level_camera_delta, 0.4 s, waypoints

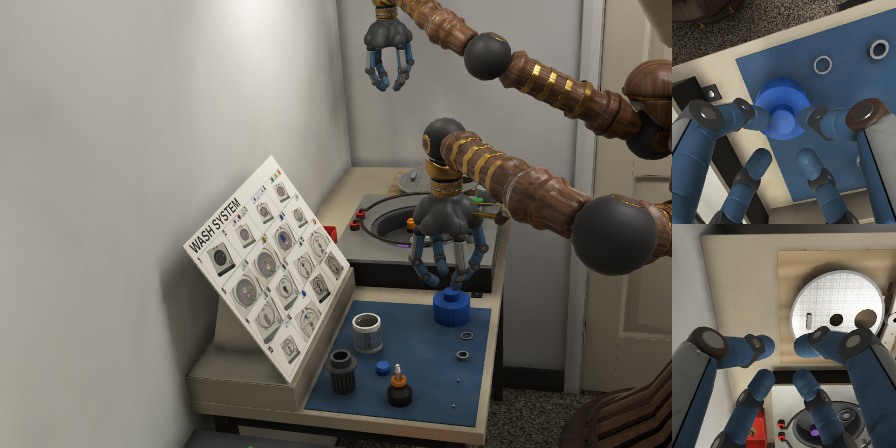R 106 511 1980, 0 100 0, 48 0 -88, 33, tips 0 -26 179, 27 0 179, 0 26 179, -27 0 179. L 158 714 1234, 0 100 0, 23 0 -97, 44, tips 0 31 179, 32 0 179, 0 -32 179, -32 0 179. Camera 1679, -4 43 90, 100 10 0

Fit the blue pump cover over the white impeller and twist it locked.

R500500500500500500499t500500500i501500500m500500500r499500500 L504535501501499500501i500500500m500500500r500500500
